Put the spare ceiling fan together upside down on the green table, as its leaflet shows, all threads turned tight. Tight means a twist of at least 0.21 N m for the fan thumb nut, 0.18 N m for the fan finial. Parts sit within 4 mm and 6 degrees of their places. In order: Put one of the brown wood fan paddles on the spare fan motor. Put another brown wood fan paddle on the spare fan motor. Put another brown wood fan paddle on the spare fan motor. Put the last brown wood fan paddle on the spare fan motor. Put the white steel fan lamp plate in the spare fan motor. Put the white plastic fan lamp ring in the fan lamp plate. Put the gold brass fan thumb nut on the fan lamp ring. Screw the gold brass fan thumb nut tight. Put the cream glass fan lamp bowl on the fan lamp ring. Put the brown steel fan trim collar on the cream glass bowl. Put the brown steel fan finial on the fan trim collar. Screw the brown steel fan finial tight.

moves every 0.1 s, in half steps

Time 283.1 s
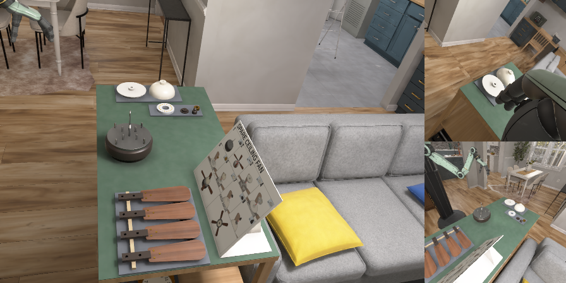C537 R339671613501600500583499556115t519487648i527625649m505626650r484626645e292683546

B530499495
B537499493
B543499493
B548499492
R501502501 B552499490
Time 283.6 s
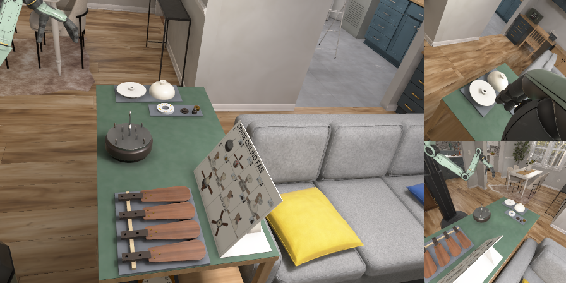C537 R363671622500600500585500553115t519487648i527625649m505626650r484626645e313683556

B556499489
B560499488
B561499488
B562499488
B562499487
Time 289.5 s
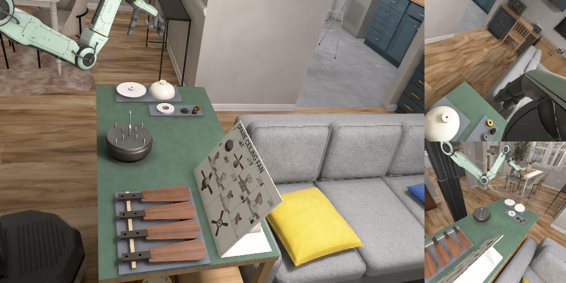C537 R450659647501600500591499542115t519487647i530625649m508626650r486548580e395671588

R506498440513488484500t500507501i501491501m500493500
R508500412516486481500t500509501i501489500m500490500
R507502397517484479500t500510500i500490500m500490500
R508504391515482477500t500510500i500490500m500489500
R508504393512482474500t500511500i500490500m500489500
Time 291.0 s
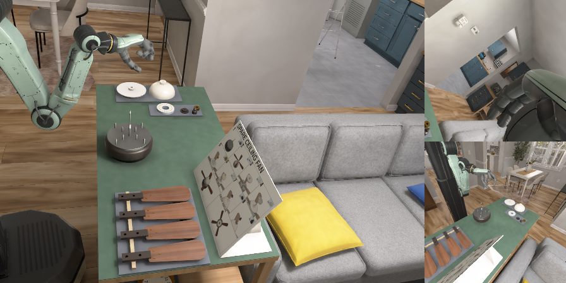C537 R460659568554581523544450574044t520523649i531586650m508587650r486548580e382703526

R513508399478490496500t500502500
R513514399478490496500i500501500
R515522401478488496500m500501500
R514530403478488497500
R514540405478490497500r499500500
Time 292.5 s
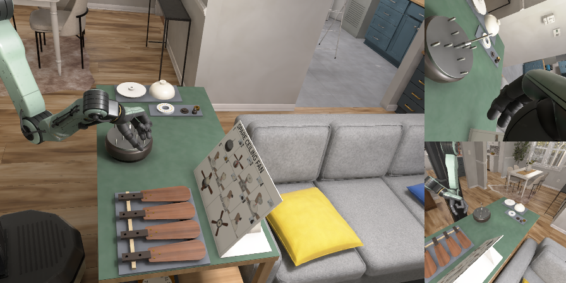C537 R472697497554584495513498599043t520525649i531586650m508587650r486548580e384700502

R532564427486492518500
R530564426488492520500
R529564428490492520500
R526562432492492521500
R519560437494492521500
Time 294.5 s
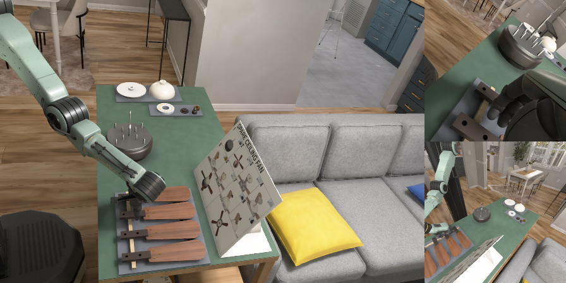C537 R475740457500600500476500597043t520525649i531586650m508587650r486548580e418665476

R502512500
R502526500
R502526500
R500518500
R500508500
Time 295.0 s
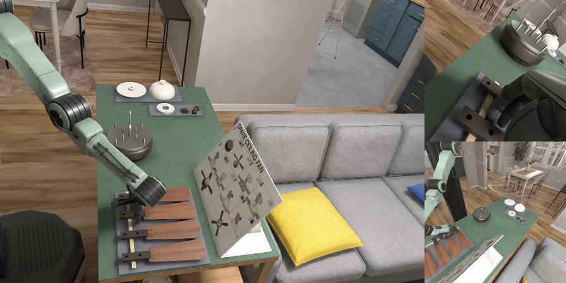C537 R476745457500600500476500597043t520525649i531586650m508587650r486548580e420661474

hold
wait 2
Rt500501500m500499500
Rt500505500i500497500m500496500
Ri500496500m500495500
Rt500505500m500495500
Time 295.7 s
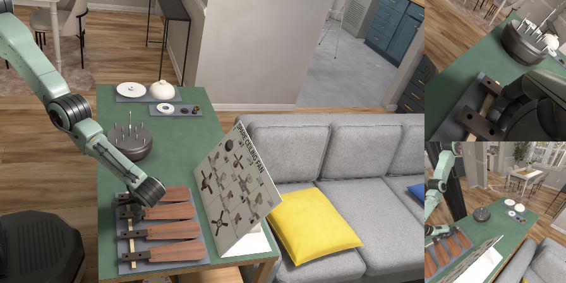C537 R476745457500600500476500597036t520529649i531584650m508583650r486548580e420661474

Rt500504500i500496500m500495500
Rt500504500i500496500m500495500
Rt499504500i500496500m500495500
Rt499504500i500496500m500495500
Rt500504500i500496500m500499500
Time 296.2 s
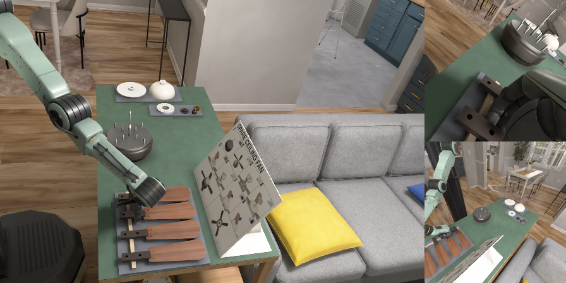C537 R476745457500600500476500597024t519534649i531578650m508577650r486548580e420661474

Rt500499500i500496501
Rt500504499i500499500m500497499
Rt501517495i499494498m500491497r500500498
Rt502526492i498490496m499487495r500500496
hold
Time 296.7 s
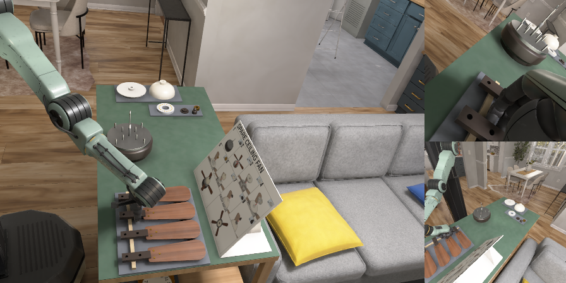C537 R476746457500600500476500597021t519536648i530576650m508576650r486548577e420661474

Rt502525492i499489497m499487495r500500496
Rr500500497
Rt503526491i499489496r500500497
R500496500i498488496r500501497
R500492500501500496500t503527491m500486495r500501497
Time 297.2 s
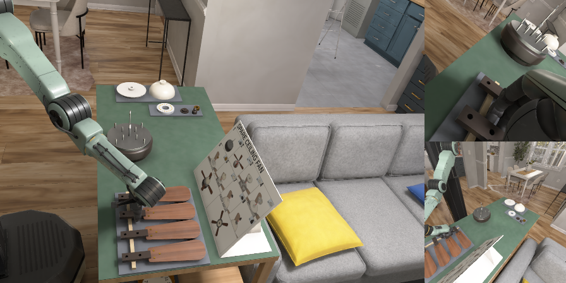C537 R476745457500600500476500597020t520536648i531576650m508576650r486549572e420661474

R498488500502500492500m500486494r500501497
R496484499502500490500t503528490r500501497
R498480500502500488500t503530489i498487495m499485493
R498480502504500489500m498484493r500501498
R498486502504498493500t503531488i498486495r500502499
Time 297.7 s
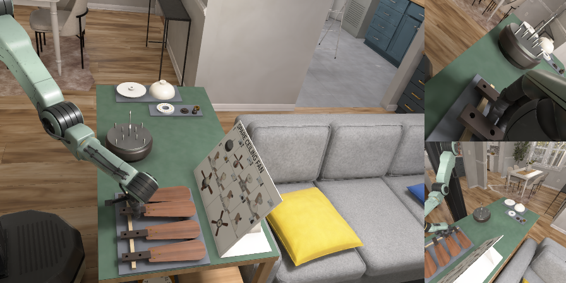C537 R475740457510599503476500597020t520537648i530576649m508575650r486551568e413671477

R498494500t503533487i498485495m499483492
hold
R500500500
R502498500500502500500
R505490507498514498500
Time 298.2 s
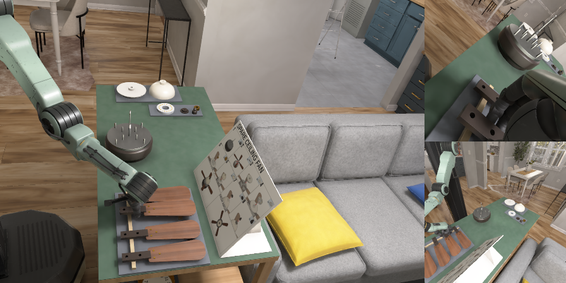C537 R476740458510599503477500597020t519537648i530576649m509576650r486552568e413671477

R508480518499528496500
R507472526501534496500
R504466529503536496500
R499464535504536499500
R496464538506536501500
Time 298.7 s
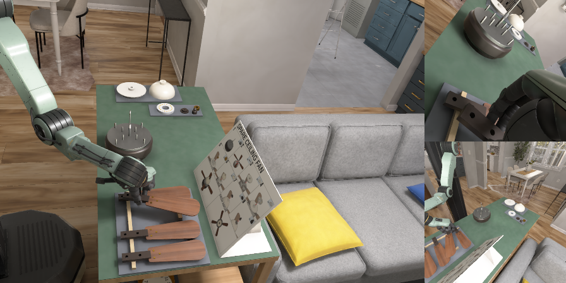C537 R477731465512599500510499600020t519537648i530576649m509576650r486552568e404683483

R491462541506536501500
R487460544505536503500
R482460547507536506500
R480462549507534508500
R482466549504534509500
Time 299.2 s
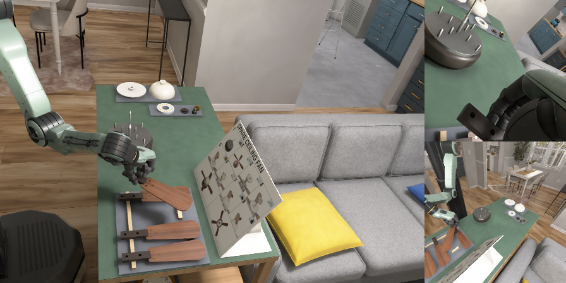C537 R473721477508600501540496591020t519537648i530576649m509576650r486552568e394693492

R485468550503536507500
R491472551503536505500
R496476550502536502500
R502482549502536502500
R505486552502536502500
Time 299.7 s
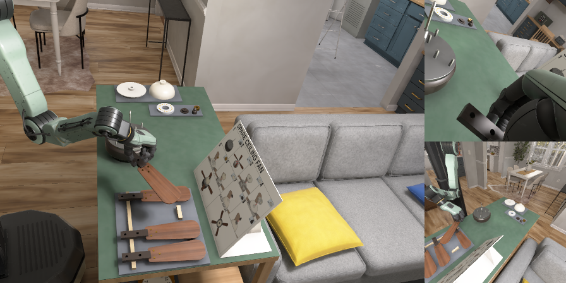C537 R471714490503600500569497572020t519537648i530576649m509576650r486552568e386699501

R505492552500536502500
R504496552498536502500
R497498553500536502500
R489498553500536502500
R478500548498536500500
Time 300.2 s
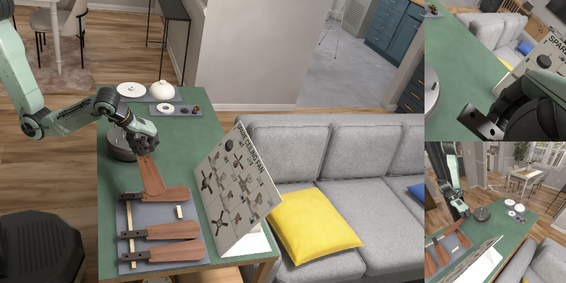C537 R470713506500600499592500540020t519537648i530576649m509576650r486552568e378704512

R469500543498534500500
R460498537498534502500
R457500530498536502500
R455502527496536499500
R454502527496536501500
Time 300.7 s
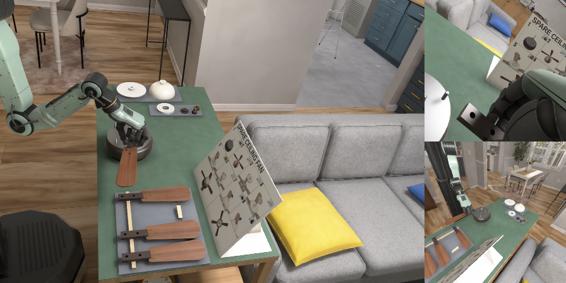C537 R460713514500600497599501510020t519537648i530576649m509576650r486552568e363708520

R455504529498536502500
R457506532498536502500
R460510535496536501500
R464514537496536501500
R467516540496534499500
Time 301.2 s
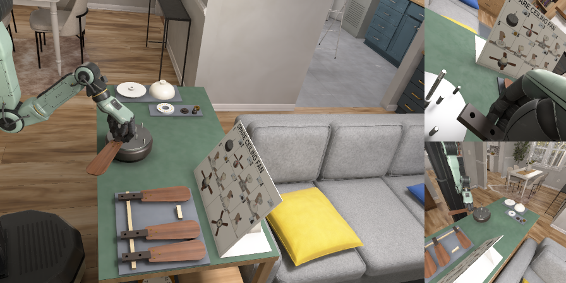C537 R447716524498600495596501471020t519537648i530576649m509576650r486552568e350709523

R471520541496534499500i499486495m498482491
R476528536496532499500
R482532529498528502500
R488522516500516502500
R495508505
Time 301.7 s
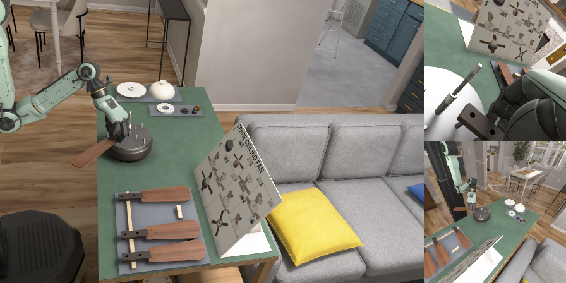C537 R442722532497600493587499450020t519537648i531576649m507575650r486552568e346709521

hold
hold
R502504502498502502500
R501508504
R500510502
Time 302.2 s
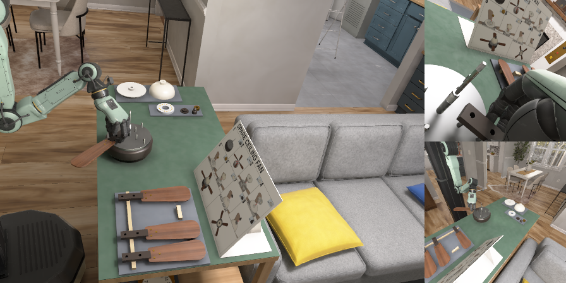C537 R442723532496600492586499449020t519537648i531576649m507575650r486552568e346709522

R500508500
R500510500
R500510500
R500506500
R500502500
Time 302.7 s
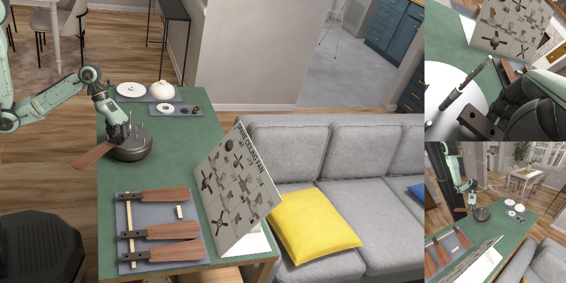C537 R442726532496600492586499449020t519537648i531575649m507575650r486552568e345709521

hold
hold
R500504502496502501500
R500508502494502501500
R500514502496500501500
R500516500
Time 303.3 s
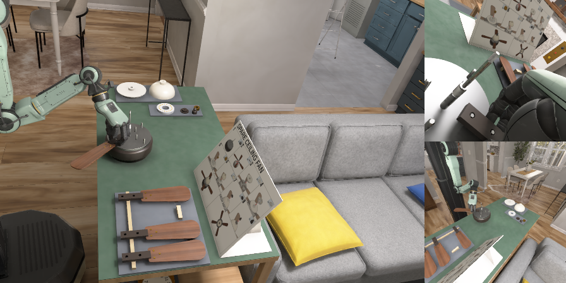C537 R442728532496599489586498449020t519537648i531576649m507575650r486552568e344709521

R500514500
R500508500
hold
hold
R500504500498502500500t501517495i499493498m500491496
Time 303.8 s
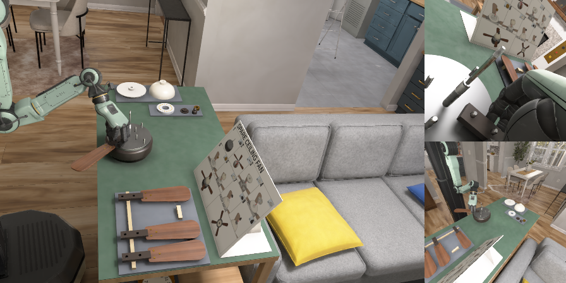C537 R442729532495599490586499449020t519537648i531576649m507575650r486552568e344709521

Rt501500500i500500501m500499500
Rt500499500i500501500m500501500
R500502500500498500500
Rt500499500i500501500
R500496498i500501500m500500499
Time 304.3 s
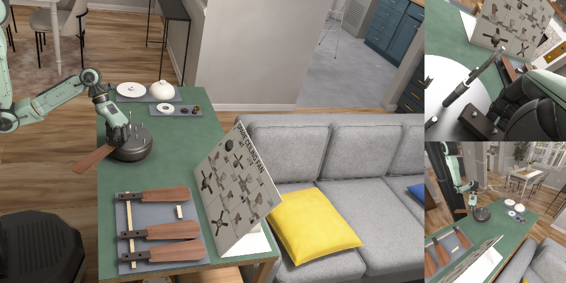C537 R442729532496599489586498449024t519535648i531578649m507578651r486552568e344709521

R505478485501502496500t500495500i500505500m500505499r500500501
R511460468502504490500t500491500i500510500m500509499r500498505
R515456446506508483500t501491499r500499506
R521460427510512473500t501494500r500499506
R526462415508516469500t500499500i499500500m501501500r500499506
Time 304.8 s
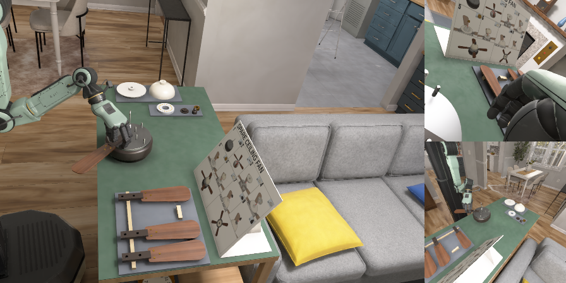C537 R446720521508600494582490443044t520524648i531588649m507586649r486551574e341709521

R527464412507518469500r500498505
R527470410506516471500t500502500r500498504
R529476408503516474500
R532482407500518482500
R536486405499520487500
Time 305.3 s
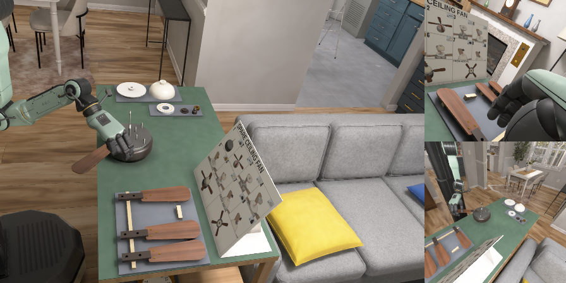C537 R456712493531595496566475429042t520525648i530586649m508586649r486548579e340708523

R538492404499520494500
R536500403498518498500
R536508405498518500500
R536514407498520500500
R536522407498520500500
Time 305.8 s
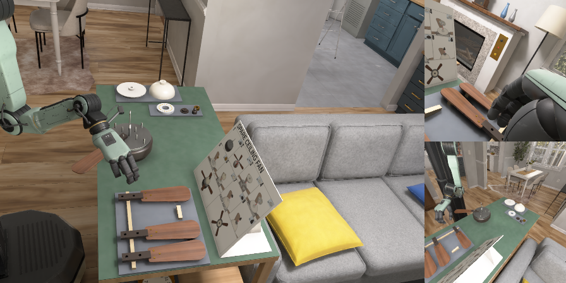C537 R465712469532594491554475420042t520525648i530586649m508586649r486548579e356709520

R537528410498520500500
R537534412500518502500
R535538411499518504500
R535542411502520509500
R536544414505520515500
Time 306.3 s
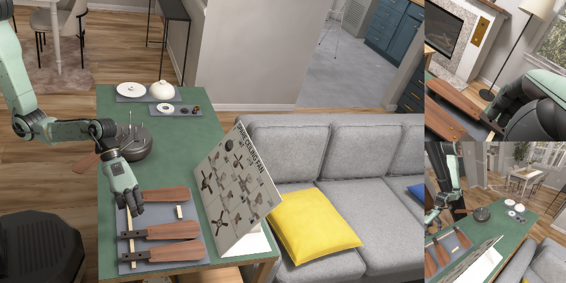C537 R476723442524596488539479410042t520525648i530586649m508586649r486548579e371706511

R538544418508518520500
R535542421510516520500
R532540427510516519500
R528536436511514517500
R524536444511512517500
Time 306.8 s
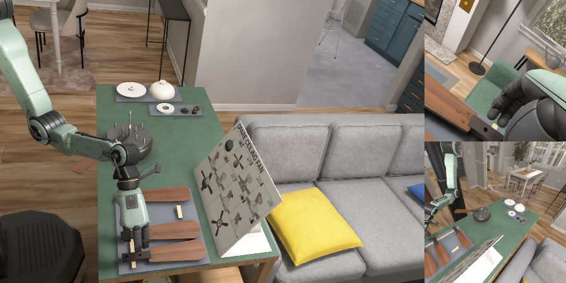C537 R483735422506600496528495404042t520525648i530586649m508586649r486548579e393695497

R519534457508510512500
R514530472507506508500
R507518487503504505500
hold
hold
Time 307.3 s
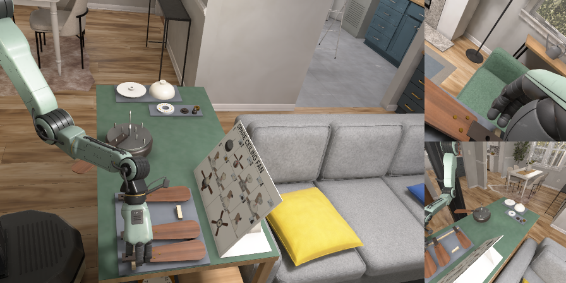C537 R486740417500600500524500403042t520525648i530586649m508586649r486548579e401688490

hold
hold
hold
hold
R502500500
hold
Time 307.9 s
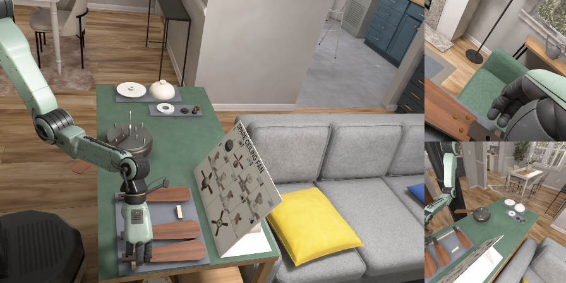C537 R486740417500600500524500403042t520525648i530586649m508586649r486548579e401688490

hold
R500504500
R498516500500498500500
R498528500
R498526500
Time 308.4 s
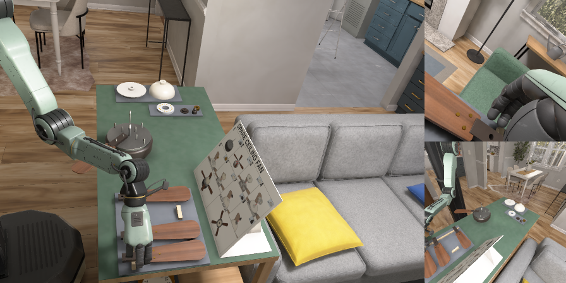C537 R486742417500600500525500403042t520525648i530586649m508586649r486548579e401688490

R500514500
R500508500
hold
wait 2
Rm500501501
R498498500
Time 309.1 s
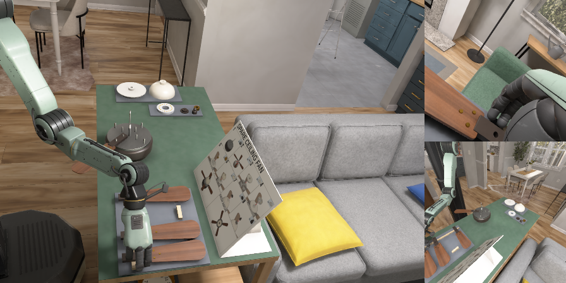C537 R486745417500600500525500403042t520525648i530586649m508587650r486548579e401688490

hold
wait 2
Rt500503500i500498500m500496500
Rt500504500i500497500m500494499
Rt500504500i500497500
Rt500504500i500497500m500495500
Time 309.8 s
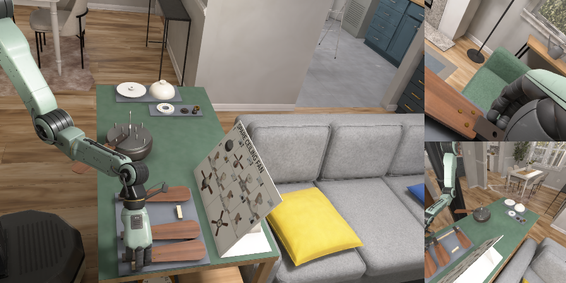C537 R486745417500600500525500403034t520529648i530583649m508582649r486548579e401688490

Rt500503500i500497500m500496500
Rt500503500i500497500m500496500
Rt500504500i500497500m500495500
Ri500497500m500496500
Rt500504500i500497500m500495500
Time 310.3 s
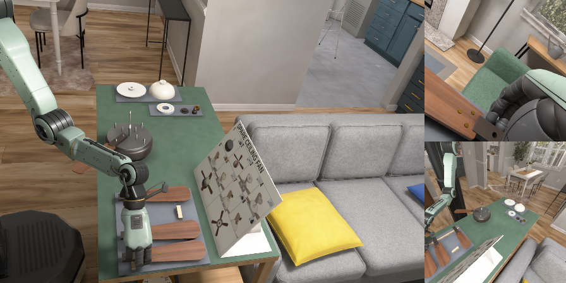C537 R486745416500600500525500403025t520534649i530579649m509577650r486548579e401688490

Rt500499500i500497501m499501500
Ri500497501
Ri500496500
hold
Rt501513497i500493498m500494498r500500499
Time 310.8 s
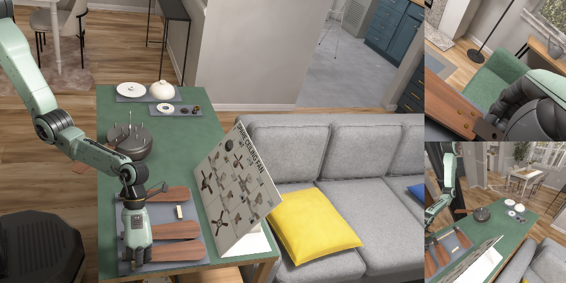C537 R486745417500600500525500403025t520532649i530575650m508577650r486548579e401688490

Rt502526492i499488496m500488495r500500496
Rt502530490i498486495m499487495
Rt502523493i498488496m499491496r500500496
Rr500500497
R498498502500498498500r500501497
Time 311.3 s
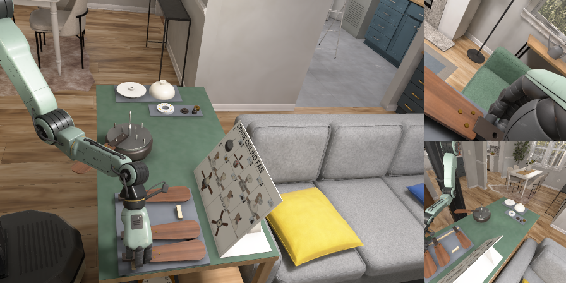C537 R486745417500600500525500403021t520535648i531575650m508575649r486548574e401688490

R498494502r500501497
R498488500501500496500
R498482500502500492500t503526491i498486495m500489496r500501497
R498480500502500490500t502523493i498488496m500491497r500501497
R498478500502500490500r500501497
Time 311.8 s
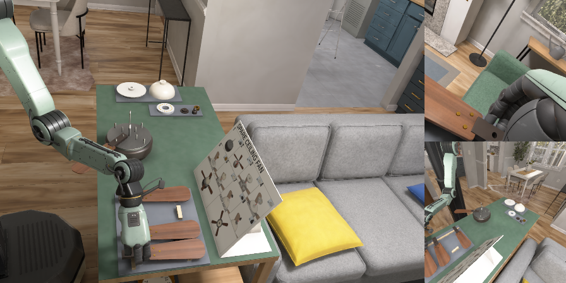C537 R485742417506600501525500403020t520535648i531575650m508575649r486550569e398690491

R500482500502500492500t502524492i498487495m499490496r500501498
R500490502t503528491i498486495m499489496r500501499
Rt503531489i498484494m499487495
R500500500t504532488i497483494
hold
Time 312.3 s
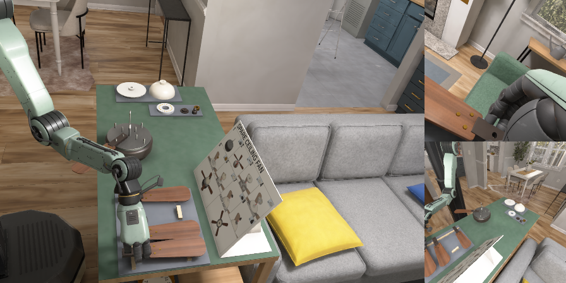C537 R485740417508600502525500403020t520536648i530575650m508575649r486551568e397691491

R498488512500498498500
R497468532500494498500
R497448553500492500500
R498432567500488500500
R497428575502486500500
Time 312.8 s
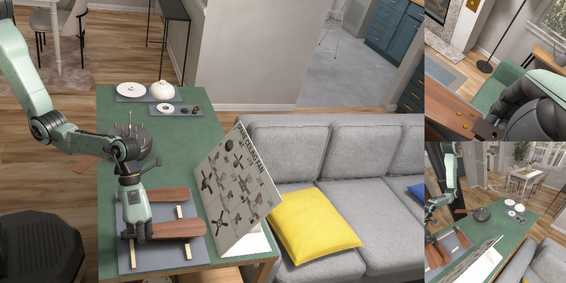C537 R485728429509600502533499405020t520536648i530575650m507575649r486551568e394694496

R498426577502486502500
R499432582502486502500
R500438588502486500500
R501444594502486500500
R502454598502486502500
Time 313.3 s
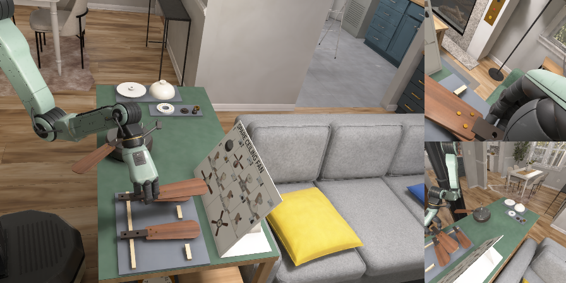C537 R484711453508600503544499410020t520536648i530575650m507575649r486551568e393697504

R504464601502486502500
R505472603502486500500
R507482606502488500500
R509490606500488500500
R508496608500486500500
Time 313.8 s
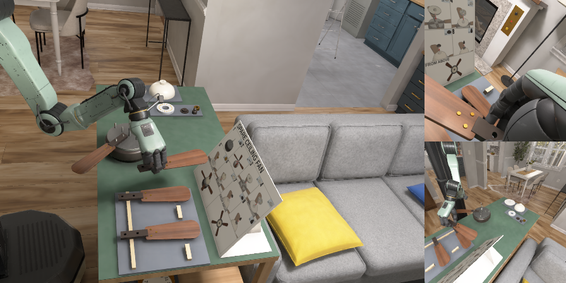C537 R486705481507600503555498416020t520536648i530575650m507575649r486551568e392699514

R504498609502486500500
R500498606502486500500
R496500605502486500500
R490500606502486500500
R484500607502486500500
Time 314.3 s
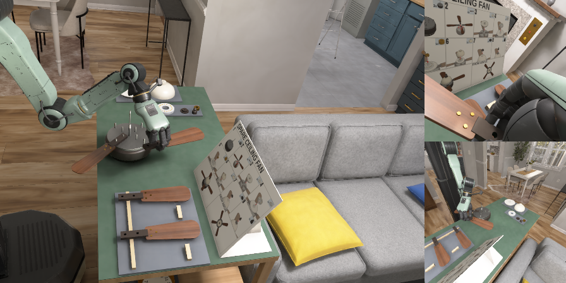C537 R485705511507600504565499424020t520536648i530575650m507575649r486551568e389700524

R476500603502486500500
R471500602502486500500
R467498601502486500500t502531488
R461500598500486500500
R460500596500486500500
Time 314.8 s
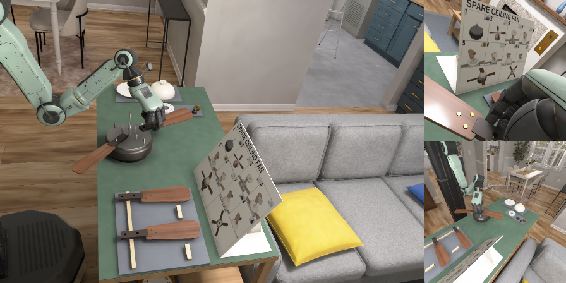C537 R475705539506600504575498434020t519536648i530575650m508575649r486551568e383702532

R457502597502486500500
R455506597502486500500
R456512595502486500500
R464530582502488502500
R473556560502488502500
